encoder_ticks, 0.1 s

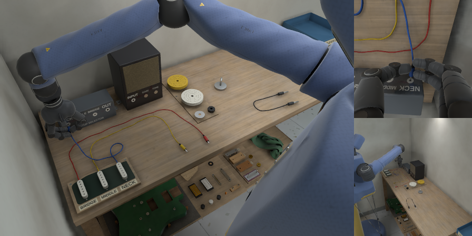R joints 103 -13 -115 64 -72 16 93, 841 271 46, 12 -7 -99, 26 97 -4, 2, tips 0 -15 160, 15 8 160, -15 12 161. Torso joints 652. Base. Camera 48 430 821, 52 -48 -71, -68 -74 0
3223,1896,737,2775,1225,2230,3102,2,0,-15,160,15,8,160,-15,12,161,652,0,0,2048

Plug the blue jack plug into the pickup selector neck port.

3223,1898,735,2772,1225,2228,3100,0,0,-8,156,15,4,157,-15,6,158,652,0,0,2048
